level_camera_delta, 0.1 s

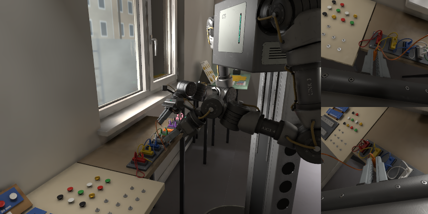R -9 342 968, -63 64 -44, -45 16 88, 8. L 21 342 778, -73 64 23, 30 0 95, 8. Base. Camera 1235, -1 27 96, 100 2 0

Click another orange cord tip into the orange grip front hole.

R500500501500500500492 L499500501500500500492 B500500470
